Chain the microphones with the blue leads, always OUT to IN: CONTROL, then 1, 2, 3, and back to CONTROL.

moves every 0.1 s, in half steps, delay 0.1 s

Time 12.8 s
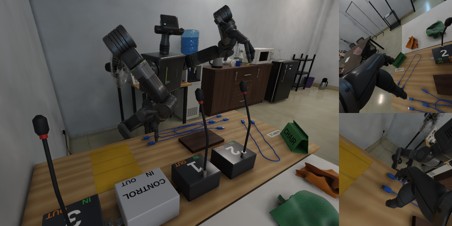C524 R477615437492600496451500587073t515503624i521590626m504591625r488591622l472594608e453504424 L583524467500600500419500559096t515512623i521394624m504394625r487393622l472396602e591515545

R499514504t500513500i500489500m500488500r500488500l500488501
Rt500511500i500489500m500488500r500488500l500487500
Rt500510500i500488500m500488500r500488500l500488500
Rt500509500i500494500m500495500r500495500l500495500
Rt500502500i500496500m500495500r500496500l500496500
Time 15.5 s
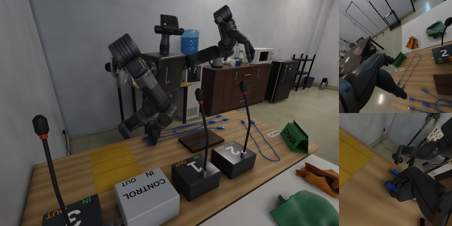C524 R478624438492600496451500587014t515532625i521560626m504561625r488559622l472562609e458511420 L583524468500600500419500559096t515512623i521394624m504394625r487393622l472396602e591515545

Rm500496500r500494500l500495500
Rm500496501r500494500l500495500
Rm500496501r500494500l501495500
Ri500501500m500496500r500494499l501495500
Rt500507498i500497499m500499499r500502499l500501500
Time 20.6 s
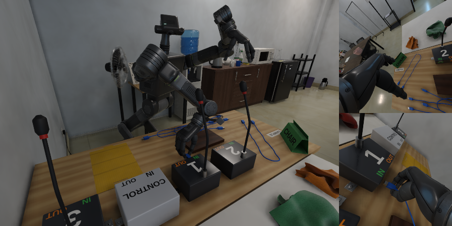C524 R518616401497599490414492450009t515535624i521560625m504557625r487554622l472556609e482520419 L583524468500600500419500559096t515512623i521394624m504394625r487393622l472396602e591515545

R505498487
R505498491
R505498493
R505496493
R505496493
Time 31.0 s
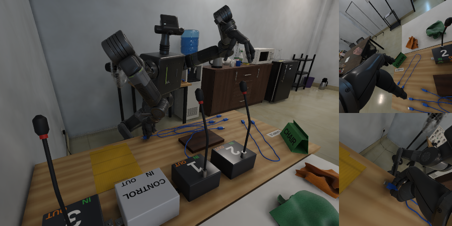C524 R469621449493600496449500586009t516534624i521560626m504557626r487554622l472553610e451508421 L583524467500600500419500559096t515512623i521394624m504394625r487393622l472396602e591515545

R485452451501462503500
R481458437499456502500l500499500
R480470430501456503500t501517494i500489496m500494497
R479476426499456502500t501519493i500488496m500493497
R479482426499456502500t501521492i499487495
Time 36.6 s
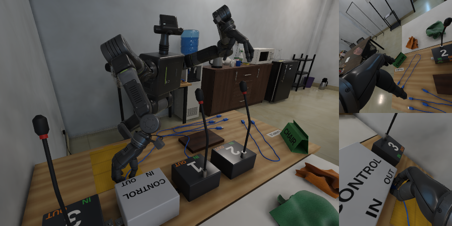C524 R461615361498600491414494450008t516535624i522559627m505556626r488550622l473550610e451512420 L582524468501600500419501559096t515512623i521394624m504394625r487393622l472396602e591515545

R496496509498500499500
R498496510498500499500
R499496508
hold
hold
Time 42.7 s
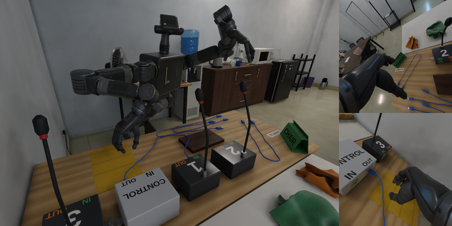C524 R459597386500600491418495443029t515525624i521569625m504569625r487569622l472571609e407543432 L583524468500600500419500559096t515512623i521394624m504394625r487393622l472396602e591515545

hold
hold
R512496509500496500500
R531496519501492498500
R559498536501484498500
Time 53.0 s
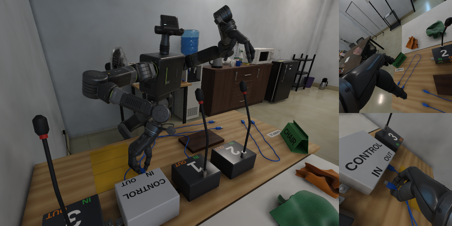C524 R473616376504600491414499450009t516535624i521561626m504556625r487553622l472554609e424543421 L583524467500600500419500559096t515512623i521394624m504394625r487393622l472396602e591515545

hold
hold
hold
hold
hold
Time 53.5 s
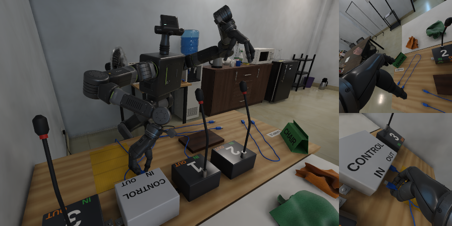C524 R473616375504599491414499450009t516535624i521561625m504556625r487553622l472554609e424543421 L583524468500600500419500559096t515512623i521394624m504394625r487393622l472396602e591515545

R502496505
R502494505
hold
hold
hold
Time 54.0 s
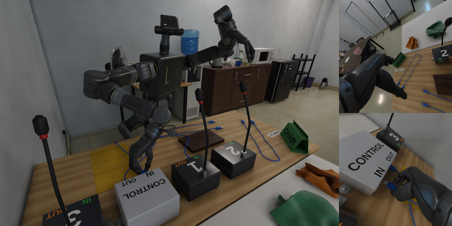C524 R473616376504599491414499450009t516535624i521561625m504556625r487553622l472554609e424543421 L583524468500600500419500559096t515512623i521394624m504394625r487393622l472396602e591515545

hold
hold
hold
hold
hold
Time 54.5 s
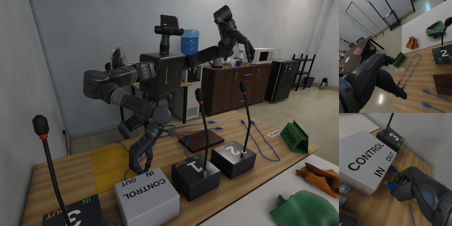C524 R473616376504599491414499450009t516535624i521561625m504556625r487553622l472554609e424543421 L583524468500600500419500559096t515512623i521394624m504394625r487393622l472396602e591515545

hold
hold
R507498498500498506500
R511498494502496511500
R514498492
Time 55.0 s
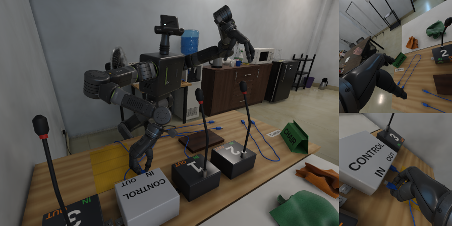C524 R474616375501600491414496449009t516535624i521561625m504556625r487553622l472554609e427543420 L583524468500600500419500559096t515512623i521394624m504394625r487393622l472396602e591515545

R507496492500498504500
R505496493
R503496493
R505496493
R505496493
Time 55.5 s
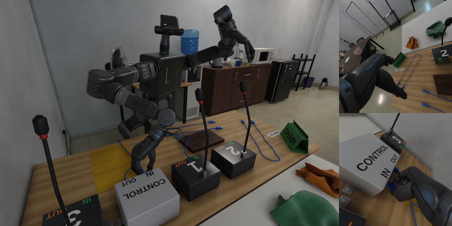C524 R476616373499600492415495448009t515535624i521561625m504556625r487553622l472554609e430542419 L583524468500600500419500559096t515512623i521394624m504394625r487393622l472396602e591515545

R504496495
hold
hold
hold
R508496495t504529487i499482493m501492496
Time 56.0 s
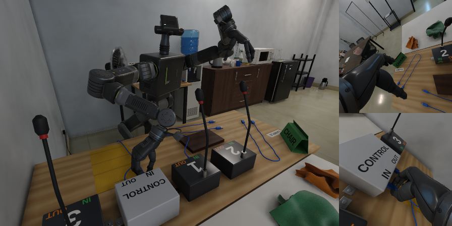C524 R476616373499600492415495448009t515535624i521560625m504557625r487554622l472554609e430542418 L583524468500600500419500559096t515512623i521394624m504394625r487393622l472396602e591515545

R512496492498498499500t505538480i499477490m501489495
R515496489t506538479
R513496488497498497500i500476490
R517494485t506538480m501488494r500498499l500499500
R520494482i501475490m501487494
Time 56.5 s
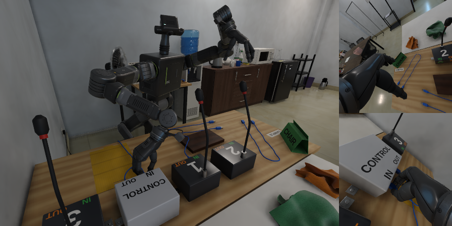C524 R477616372499600492415495448008t514537623i521561626m504557626r487554622l472554609e432542418 L582524468500600500419500559096t515512623i521394624m504394625r487393622l472396602e591515545

R525494480497496497500
R525494480495496496500t507538479i500474489m501486494r501496499l500499500
R522494481
hold
hold
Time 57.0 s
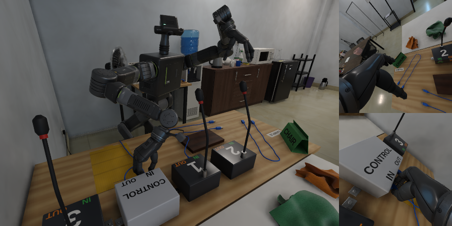C524 R478616370499600491415494447007t513537623i519562626m502557626r487554623l472553609e433541417 L582524468501600500419501559096t515512623i521394624m504394625r487393622l472396602e591515545

hold
hold
R514496491497498497500
R508496497499498497500
R501496503
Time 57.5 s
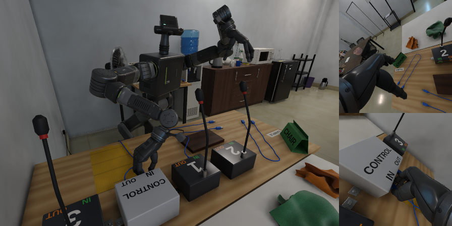C524 R478616370499600491415494448007t513537623i519562626m502557626r487554623l472553609e434542417 L582524468501600500419501559096t515512623i521394624m504394625r487393622l472396602e591515545

R497496507500500500500
R497496507
hold
hold
hold
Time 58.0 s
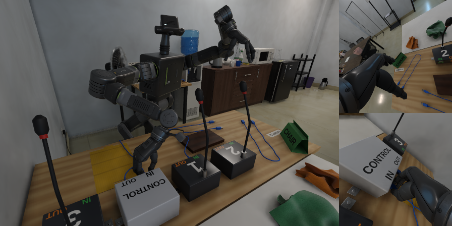C524 R478616371498600491415494448007t515537623i520561626m503557626r487553623l472553609e432542418 L583524467500600500419500558096t515512623i521394624m504394625r487393622l472396602e591515545

hold
R500498506
hold
hold
hold
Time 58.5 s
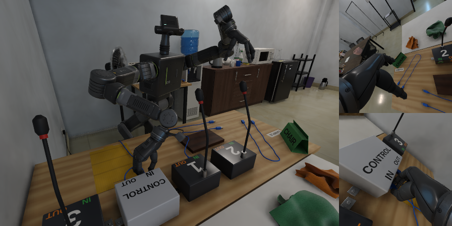C524 R477616371499600491415494447007t515537623i520561626m503557626r487553622l472553609e432542418 L583524467500600500419500559096t515512623i521394624m504394625r487393622l472396602e591515545

hold
hold
hold
hold
hold
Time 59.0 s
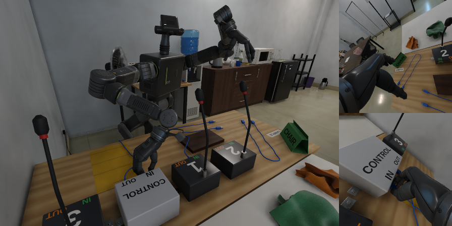C524 R477616371499600491415494447007t515537623i520561626m503557626r487553622l472553609e432542418 L583524467500600500419500559096t515512623i521394624m504394625r487393622l472396602e591515545

hold
hold
hold
hold
hold
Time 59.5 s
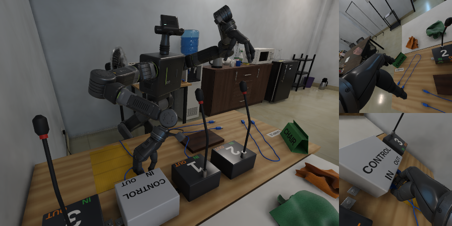C524 R477616371499600491415494447007t515537623i520561626m503557626r487553622l472553609e432542418 L583524467500600500419500559096t515512623i521394624m504394625r487393622l472396602e591515545

hold
hold
hold
hold
hold
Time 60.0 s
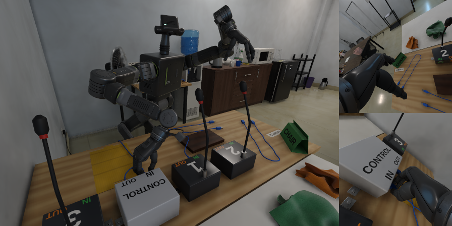C524 R477616371499600491415494447007t515537623i520561626m503557626r487553622l472553609e432542418 L583524467500600500419500559096t515512623i521394624m504394625r487393622l472396602e591515545

hold
hold
hold
hold
hold
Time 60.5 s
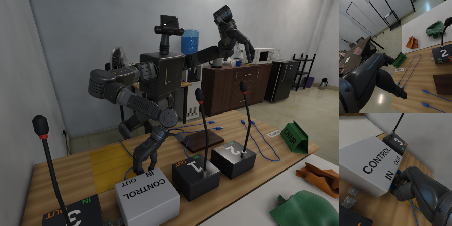C524 R477616371499600491415494447007t515537623i520561626m503557626r487553622l472553609e432542418 L583524467500600500419500559096t515512623i521394624m504394625r487393622l472396602e591515545

hold
hold
hold
hold
hold
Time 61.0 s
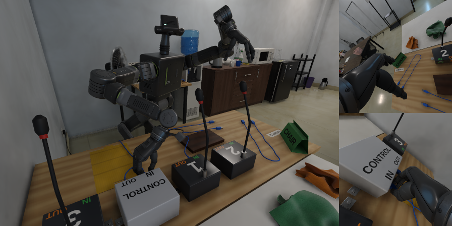C524 R477616371499600491415494447007t515537623i520561626m503557626r487553622l472553609e432542418 L583524467500600500419500559096t515512623i521394624m504394625r487393622l472396602e591515545

hold
hold
hold
hold
hold
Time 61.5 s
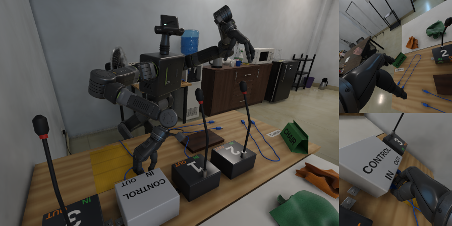C524 R477616371499600491415494447007t515537623i520561626m503557626r487553622l472553609e432542418 L583524467500600500419500559096t515512623i521394624m504394625r487393622l472396602e591515545

hold
hold
hold
hold
hold
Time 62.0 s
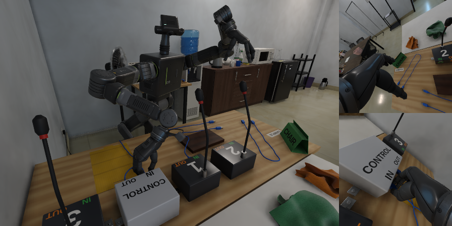C524 R477616371499600491415494447007t515537623i520561626m503557626r487553622l472553609e432542418 L583524467500600500419500559096t515512623i521394624m504394625r487393622l472396602e591515545

hold
hold
hold
hold
hold
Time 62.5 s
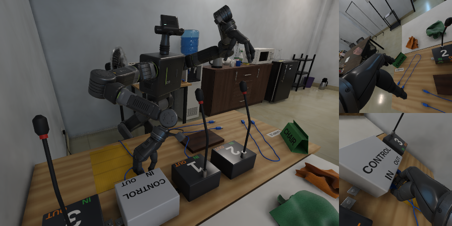C524 R477616371499600491415494447007t515537623i520561626m503557626r487553622l472553609e432542418 L583524467500600500419500559096t515512623i521394624m504394625r487393622l472396602e591515545

hold
hold
hold
hold
hold
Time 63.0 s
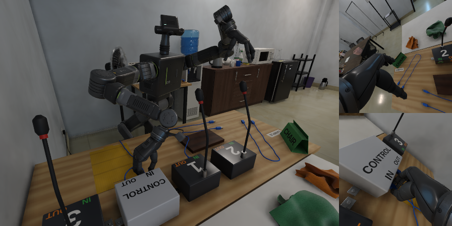C524 R477616371499600491415494447007t515537623i520561626m503557626r487553622l472553609e432542418 L583524467500600500419500559096t515512623i521394624m504394625r487393622l472396602e591515545

hold
hold
hold
hold
hold
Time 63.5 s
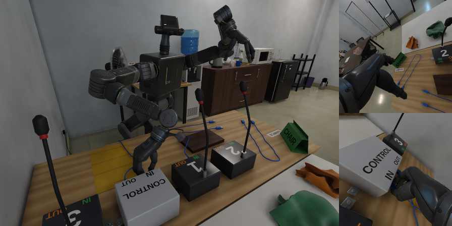C524 R477616371499600491415494447007t515537623i520561626m503557626r487553622l472553609e432542418 L583524467500600500419500559096t515512623i521394624m504394625r487393622l472396602e591515545

hold
hold
hold
hold
hold
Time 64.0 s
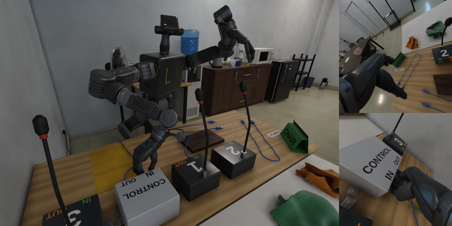C524 R477616371499600491415494447007t515537623i520561626m503557626r487553622l472553609e432542418 L583524467500600500419500559096t515512623i521394624m504394625r487393622l472396602e591515545

hold
hold
hold
hold
hold
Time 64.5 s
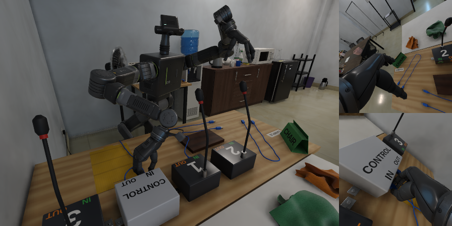C524 R477616371499600491415494447007t515537623i520561626m503557626r487553622l472553609e432542418 L583524467500600500419500559096t515512623i521394624m504394625r487393622l472396602e591515545

hold
hold
hold
hold
hold
